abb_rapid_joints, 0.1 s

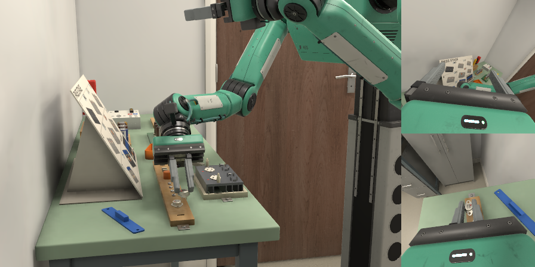R joints 36 -10 -35 60 -132 57 -48, 667 199 70, 21 74 -64, 96 -28 -1, 19. L joints 30 37 -5 106 -72 64 -34, 612 223 431, 34 -94 -7, -92 -35 18, 110. Torso joints 800. Base. Camera 1067 1077 388, -44 -87 -21, -89 45 -1
T_ROB_R: MoveAbsJ [35.9,-10.4,-34.6,59.7,-132.4,56.8,-47.7], vmax, fine, tool0;
T_ROB_R: g_MoveTo 18.5;
T_ROB_L: MoveAbsJ [29.6,37.5,-5.3,105.8,-71.8,64.2,-33.9], vmax, fine, tool0;
T_ROB_L: g_MoveTo 110.0;
Set_torso [800.3];
Set_base [0.0,0.0,0.0];

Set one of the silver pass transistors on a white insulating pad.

T_ROB_R: MoveAbsJ [31.0,-5.4,-35.6,74.2,-134.2,62.3,-41.6], vmax, fine, tool0;
T_ROB_R: g_MoveTo 16.0;
Set_base [-0.1,0.2,0.0];
